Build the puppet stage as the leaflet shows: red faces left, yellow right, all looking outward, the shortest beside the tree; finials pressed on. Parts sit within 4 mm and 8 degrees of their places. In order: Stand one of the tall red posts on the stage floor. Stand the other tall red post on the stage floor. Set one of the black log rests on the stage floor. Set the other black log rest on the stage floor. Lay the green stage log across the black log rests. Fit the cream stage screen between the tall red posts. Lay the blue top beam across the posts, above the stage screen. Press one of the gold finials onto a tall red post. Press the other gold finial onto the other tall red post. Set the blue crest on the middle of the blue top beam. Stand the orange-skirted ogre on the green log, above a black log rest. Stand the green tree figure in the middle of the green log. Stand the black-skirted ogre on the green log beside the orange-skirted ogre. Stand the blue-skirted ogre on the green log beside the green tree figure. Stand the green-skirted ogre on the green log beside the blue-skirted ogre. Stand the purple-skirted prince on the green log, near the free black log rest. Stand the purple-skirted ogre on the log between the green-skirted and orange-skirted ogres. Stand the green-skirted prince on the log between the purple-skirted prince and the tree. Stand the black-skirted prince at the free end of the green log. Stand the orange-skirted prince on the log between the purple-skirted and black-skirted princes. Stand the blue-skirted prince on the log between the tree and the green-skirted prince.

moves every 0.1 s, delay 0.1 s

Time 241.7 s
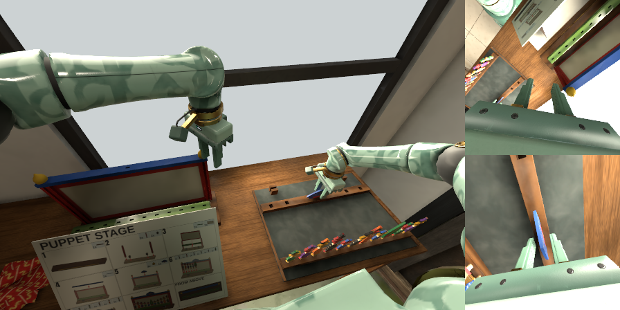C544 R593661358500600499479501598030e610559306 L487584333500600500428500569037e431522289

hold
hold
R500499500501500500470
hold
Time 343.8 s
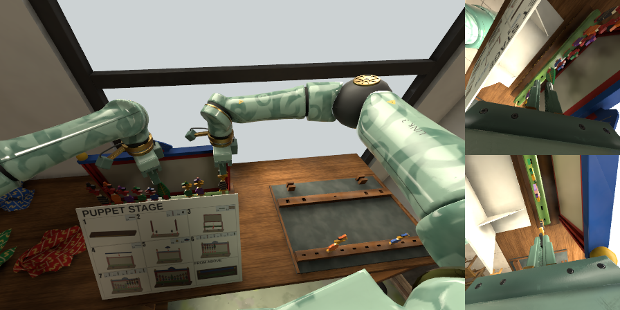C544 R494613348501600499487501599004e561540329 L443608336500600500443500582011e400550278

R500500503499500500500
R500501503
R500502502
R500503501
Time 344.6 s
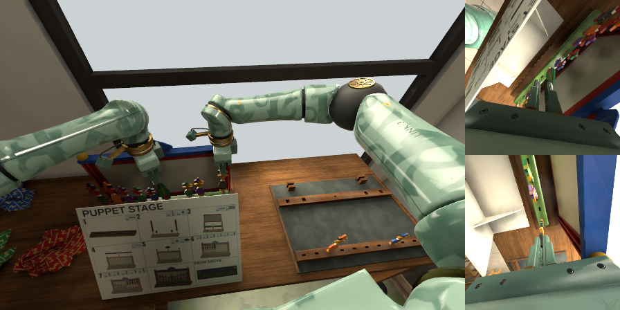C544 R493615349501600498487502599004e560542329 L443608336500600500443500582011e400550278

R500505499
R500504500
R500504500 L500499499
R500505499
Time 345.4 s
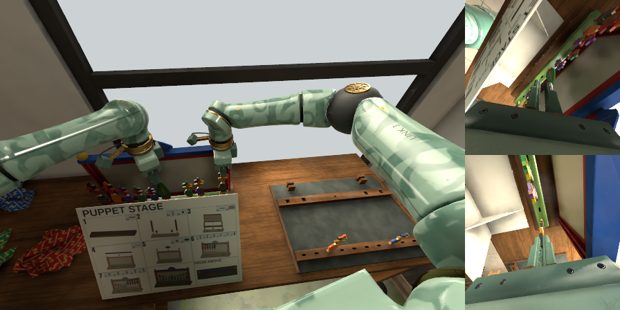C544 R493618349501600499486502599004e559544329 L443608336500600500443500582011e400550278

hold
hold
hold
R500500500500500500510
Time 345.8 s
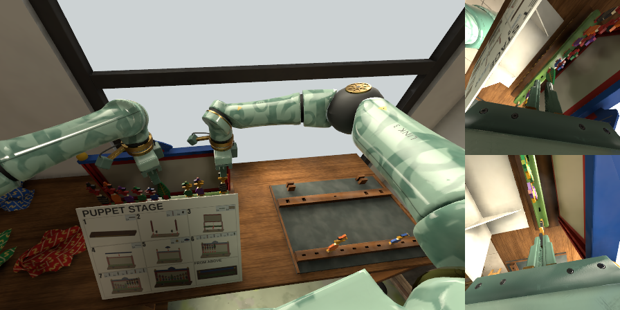C544 R494618349500600498486502599004e559544329 L443608336500600500443500582011e400550278

R500500499500500500507
hold
hold
hold
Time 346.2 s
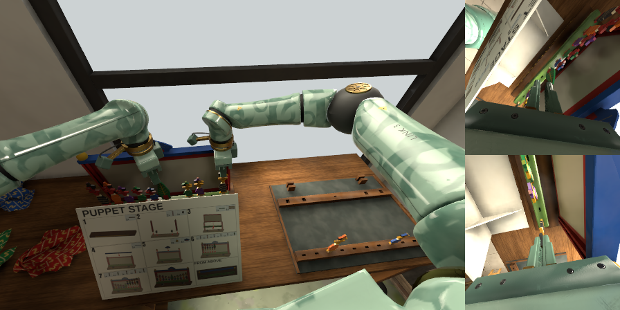C544 R494618349501600498486502599004e559544329 L443608336500600500443500582011e400550278

hold
R500499500
hold
hold
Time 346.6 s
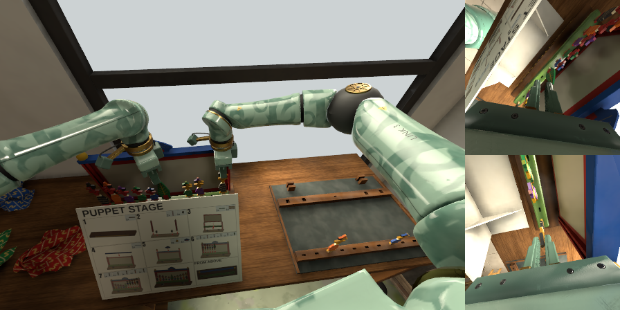C544 R494618349501600498486502599011e559544329 L443608336500600500443500582011e400550278

R500498500 L502499499500500500529
R500488499 L511497498
R502476500 L522493496
R513471503500497500500 L534490494
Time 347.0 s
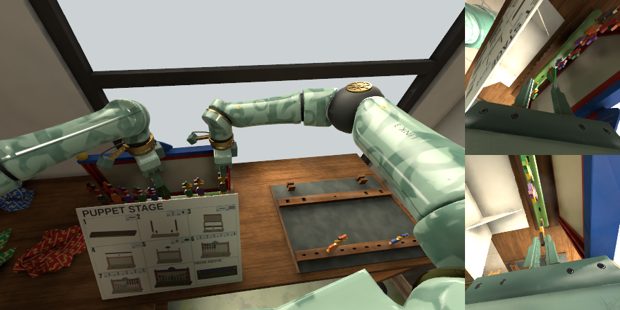C544 R494615349501600498486502599011e560540329 L446607335500600500442500582040e402549279

R524472507500492500500 L542489493
R532480511501488500500 L545488493
R536489512501486500500 L545487493
R536494512500485500500 L544488493
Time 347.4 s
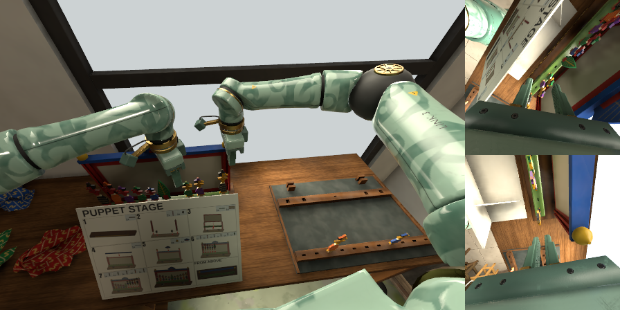C544 R503605353500600499476501597011e568535328 L462603333500600500443500582040e409546284

R535494512500484500500 L542488493
R536494512501485500500 L536490494
R537494512501486500500 L527492495
R532495510500488500500 L514495497
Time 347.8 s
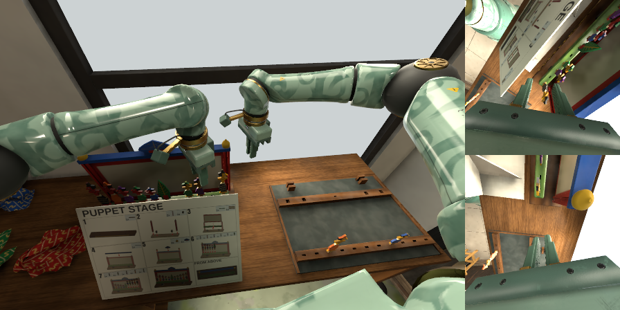C544 R521602359500600500451500587011e584532324 L481598330499600499443500582040e423541289

R525496508500492500500 L504498499
R513497505
R504499501500499499500
hold
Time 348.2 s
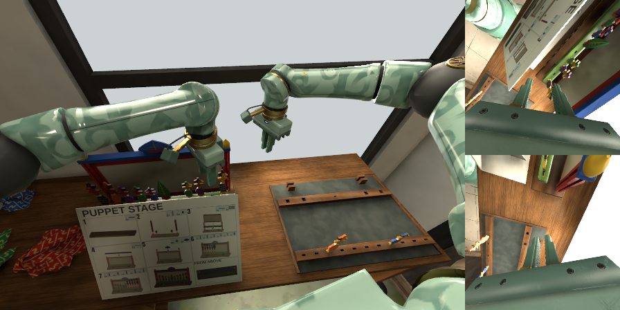C544 R530601362499600500443499582011e588531322 L484597330500600499443500582040e424540289

hold
hold
R500499500 B498497495
B495491486
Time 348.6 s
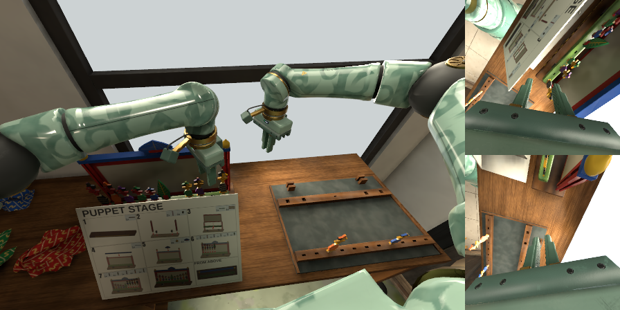C544 R530601362500600500442500582011e589531322 L484597330500600499443500582040e425540289

B491485477
B488479469
B485474461
B482471454
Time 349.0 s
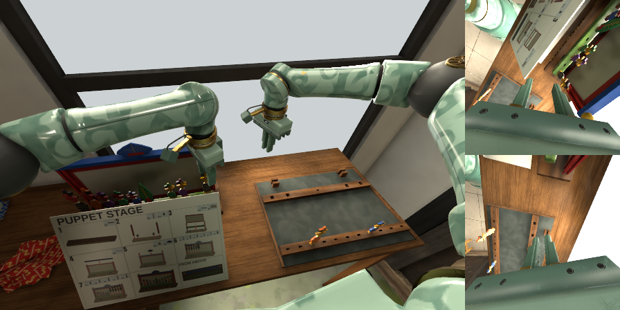C544 R530601362500600500442500582011e588531322 L484597330500600499443501582040e424540289

B480468450
B479465447
B479464445
B478465444
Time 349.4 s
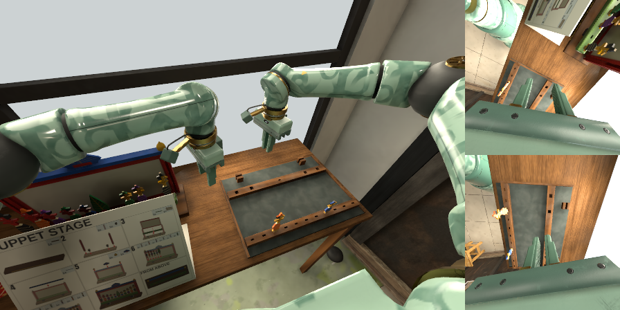C544 R530601362500600500442500582011e584531324 L484597330500600499443500582040e420540288

B479466446
B481468450
B483471456
B485476462
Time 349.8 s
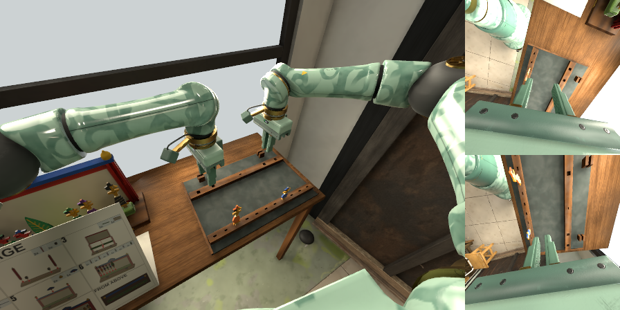C544 R530601362500600500442500582011e584531324 L484597330500600499443500582040e421540289

B488480469
B492486478
B495492488
hold
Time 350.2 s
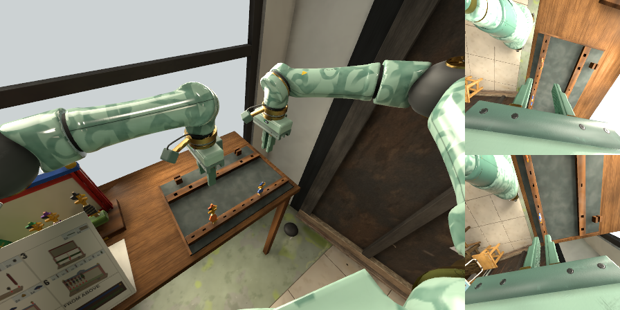C544 R530601362500600500442500582011e586531323 L483597330499600500443500582040e422540289

hold
hold
hold
hold
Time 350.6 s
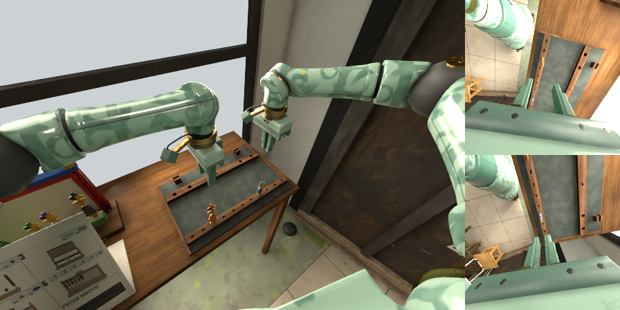C544 R530601362500600500442500582011e589531322 L484597330500600499443500582040e424540289

hold
hold
R499511499500500500529 L499512499
R500524499 L500526499
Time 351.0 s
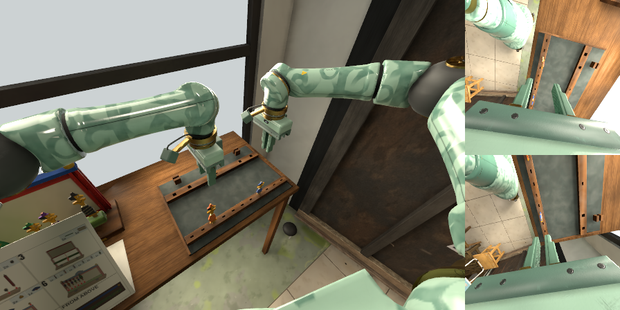C544 R530601362500600500442500582015e588531322 L484598330500600500443500582040e424540289

R501536499 L501538500
R501543498 L500545500
R500546498 L500548499
R500545498 L500547498
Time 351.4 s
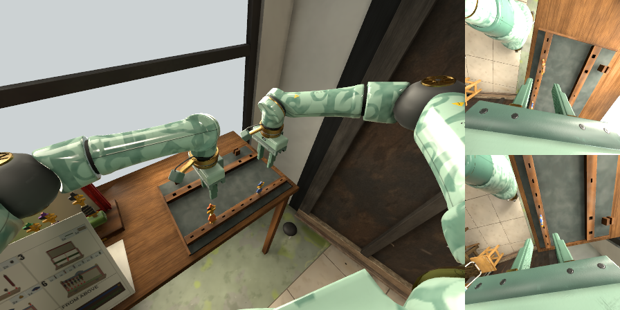C544 R530618361500600500442500582040e587538323 L484616329500600499443501582040e425551289

R501545497 L499544498501501499500
R501545498500500500500 L500538499
R500541499 L500528500
R500535499 L500517500
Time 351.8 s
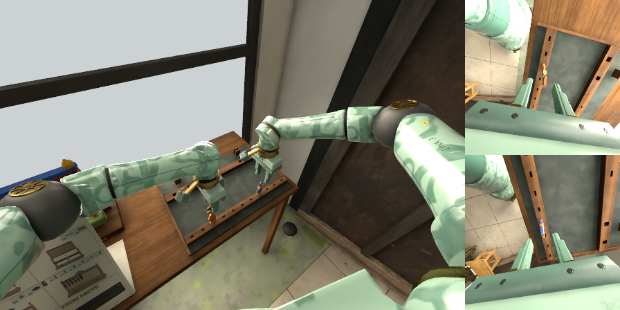C544 R530639361500600499442501582040e583550324 L484634329501600499443501582040e427563286

R500525499 L500508499
R500516499
R500507500
hold
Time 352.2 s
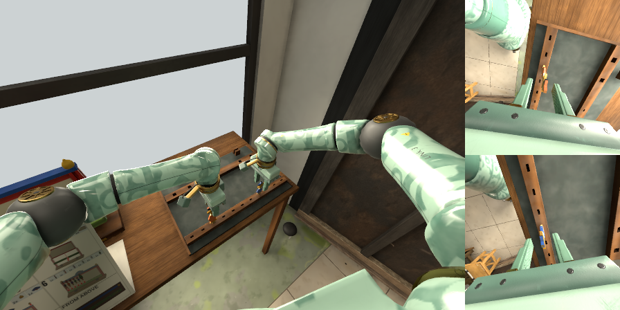C544 R530649360500600499442501582040e580557324 L484638329501600500443501582040e428566286

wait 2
R500499500500500500460 L500499500500500500460
hold
L500500499
L500500499
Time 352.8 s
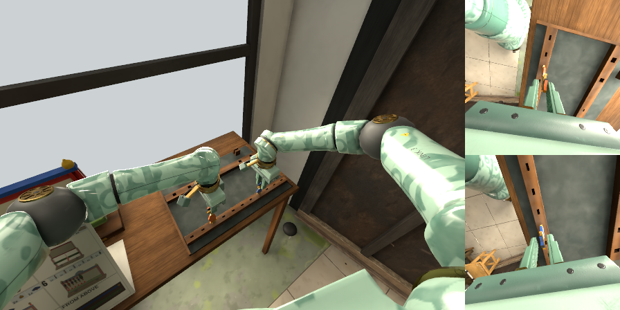C544 R530649360500600499442501582004e580557324 L484637329501600500443501582004e428566286

R500500499
hold
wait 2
R500492499 L500491500
R500483499500501500500 L500481500
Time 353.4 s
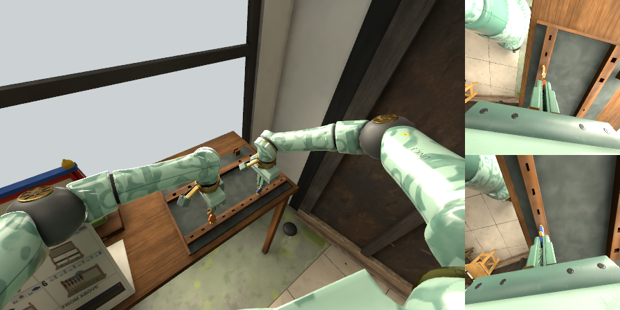C544 R530649360500600500442500582004e580557324 L484637329501600500443501582004e428566286

R502477497500503500500 L500470501500502501500
R504474495500506500500 L501462502500504501500
R506477494500510500500 L502455504500507500500
R506482493500514500500 L503452505499510500500
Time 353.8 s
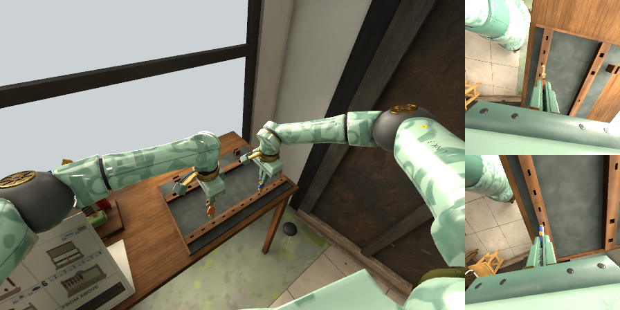C544 R531638359500600500448500586004e584552323 L484623330500600500447500585004e426559288

R506485493500516500500 L502451506499512500500
R506486493500516500500 L502450506500514500500
R506485493500515500500 L502450506500514500500
R506485492500515500500 L502451506500514501500
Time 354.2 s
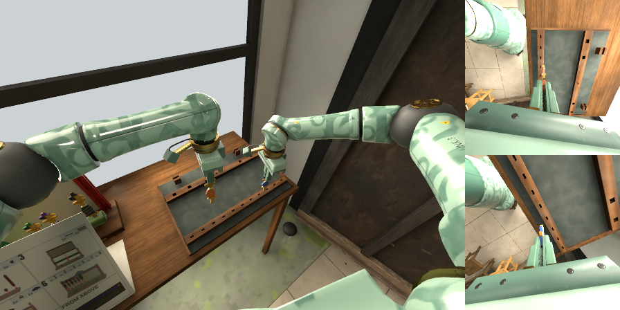C544 R534632356500600501470499595004e590548321 L485601333500600500465500594004e426546290

R506486493500513500500 L502451506500513501500
R505488494499509500500 L502452506500512500500
R503493496499504500500 L501459505500509500500
R501497498500501500500 L501469504500505500500
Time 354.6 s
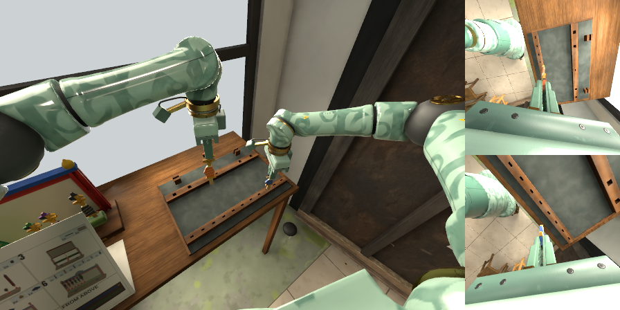C544 R536626354500600500487500599004e594545320 L486579336500600500483500599004e430534290

L501484502500503500500
L500495500
hold
hold
hold
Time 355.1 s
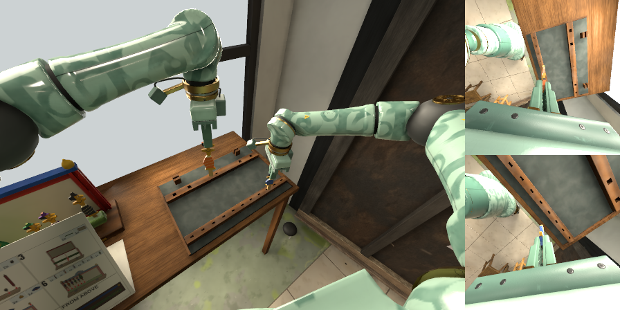C544 R537626353500600500487500599004e595545319 L486573337500600500487500599004e432529290

hold
B501501502
B504505508
B507511516
B511517524
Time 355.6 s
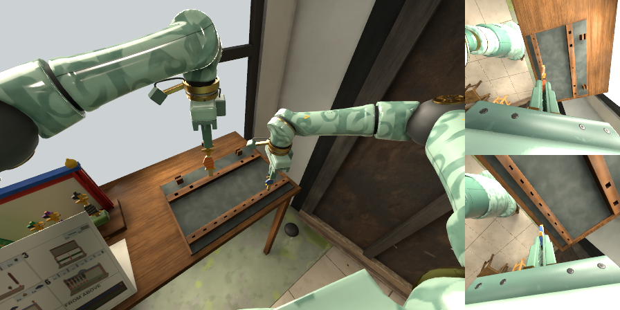C544 R536626353500600500487500599004e595545319 L486573337499600500487500599004e432529291

B514522531
B517526537
B520530543
B521533547
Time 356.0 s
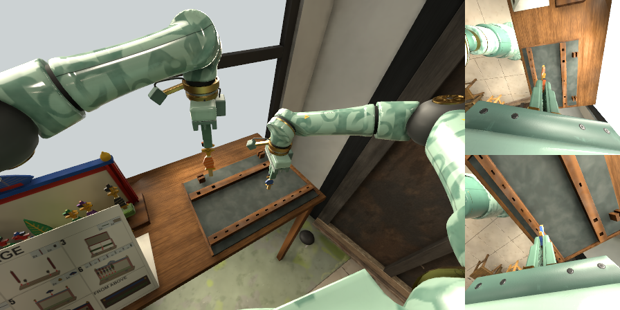C544 R536626353500600500487500599004e598545317 L486573337500600500487500599004e434529291

B522536550
B523537552
B523537552
B522536550
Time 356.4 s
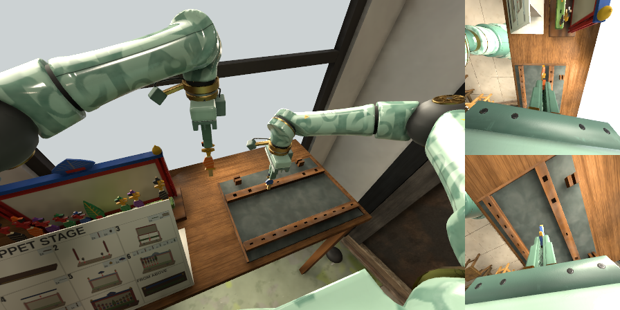C544 R537626353500600500487500599004e595545319 L486573337500600500487500599004e432529290

B521533548
B520530544
B518527539
B515524533
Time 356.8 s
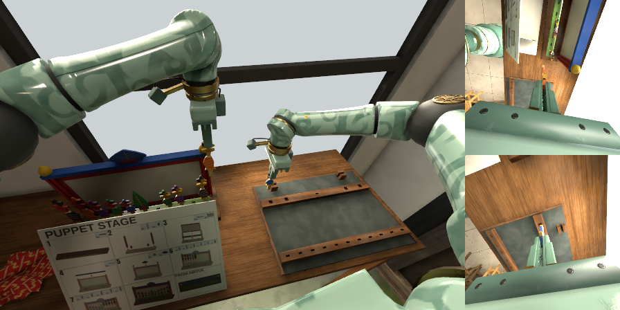C544 R537626353500600500487500599004e598545317 L486573337500600500487500599004e435529290

B512519526
B508512518
B505506510
hold
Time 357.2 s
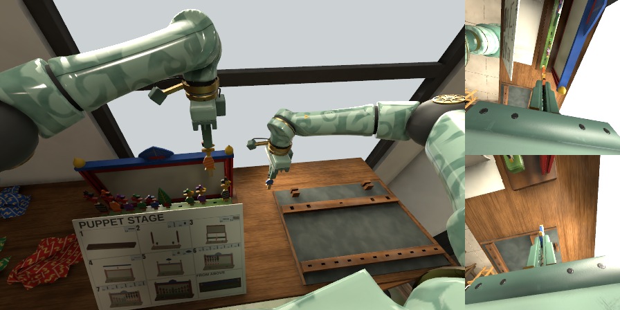C544 R537626353501600500487500599004e596545319 L486573337500600500487500599004e433529290

hold
hold
hold
hold
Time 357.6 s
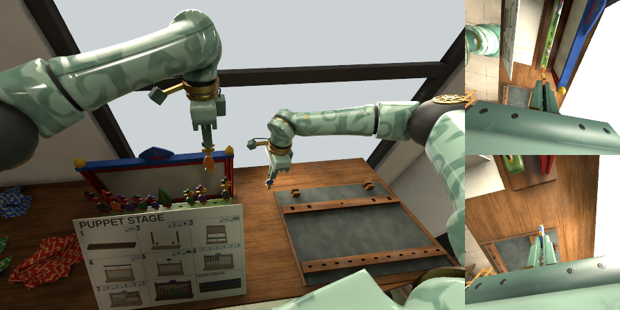C544 R537626353500600500487500599004e595545319 L486573337500600500487500599004e431529290

hold
hold
L501512500
L500527500
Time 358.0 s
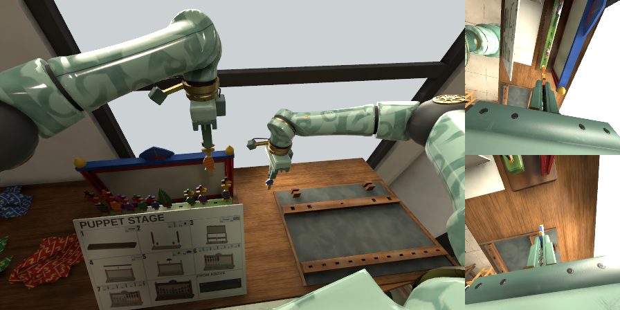C544 R537626353500600500487500599004e595545319 L486574337500600500487500599004e431529290

L500538501
L501545502
L502548501
L501548501
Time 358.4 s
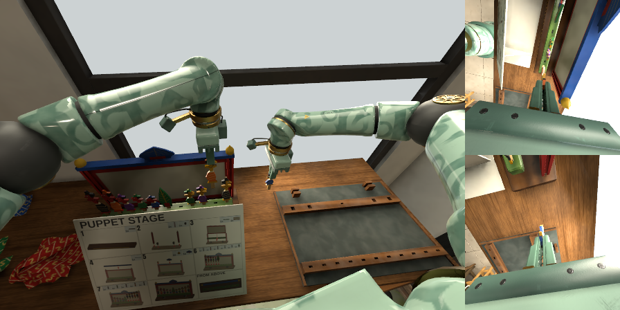C544 R537626353500600500487500599004e595545319 L486595338500600499487501599004e432543291

L501545501500501499500
L501539501
L500528500
L500517499
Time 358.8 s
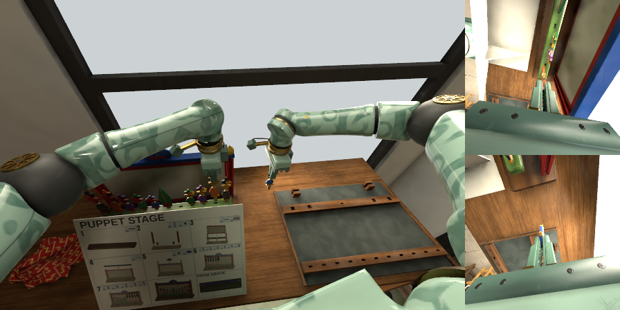C544 R537626353500600500487500599004e595545319 L487611338501600499488501599004e433552290

L500508499
hold
hold
hold
L499500501
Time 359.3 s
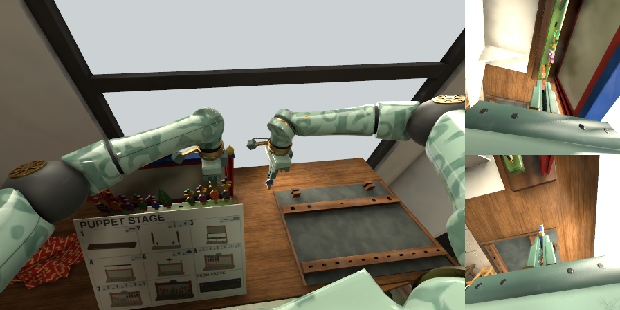C544 R537626353500600500487500599004e595545319 L487614338501600499488501599004e433555290

L499501503
L499501504
L499501504500499500500
L499503503
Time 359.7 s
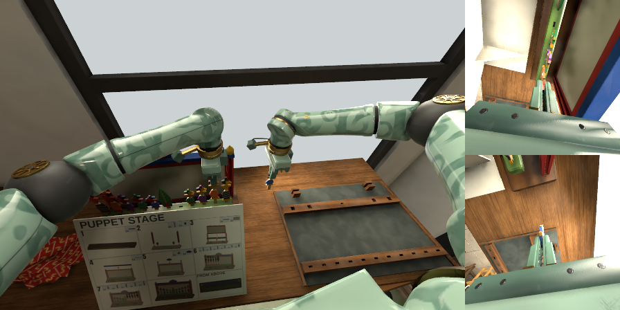C544 R537626353500600500487500599004e595545319 L486615340501600499488501599004e434555290

L499504501
L499504500
L500505500
L500505499
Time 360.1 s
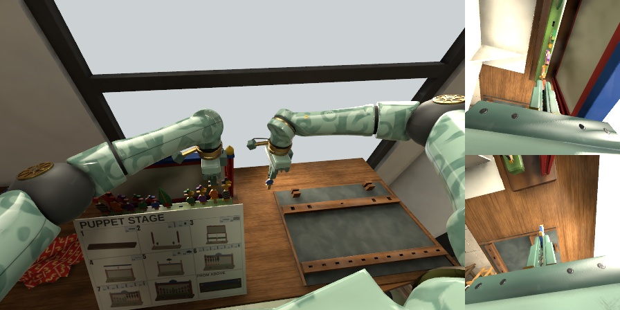C544 R537626353500600500487500599004e595545319 L486617340501600499487501599004e435556290

L500504499
L500504500
L500505500
L500505499
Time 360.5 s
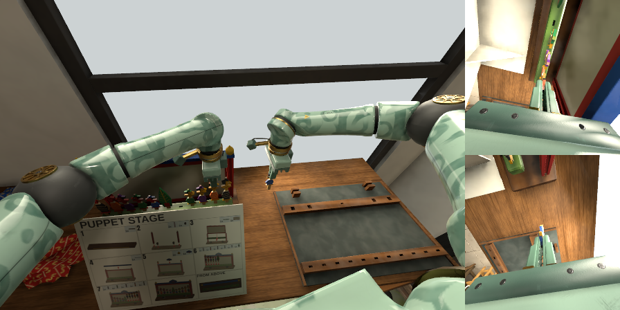C544 R537626353500600500487500599004e595545319 L486619340501600499487501599004e435558289

L500504499
L500503499
hold
hold
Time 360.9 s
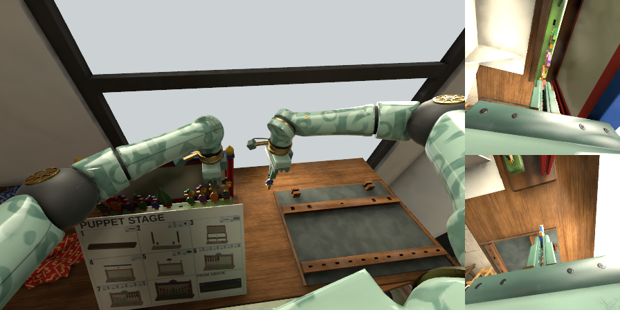C544 R537626353500600500487500599004e595545319 L486620340501600499487501599004e435559289

L500500500
hold
hold
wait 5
L500500500500500500510
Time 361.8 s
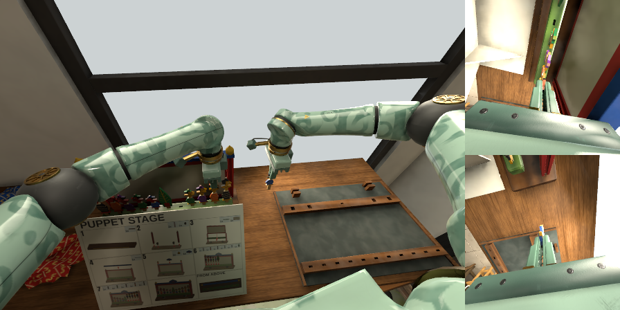C544 R537626353500600500487500599004e595545319 L486620340501600499487501599004e435559289

L500500500500500500507
L500499499
L500499499
hold
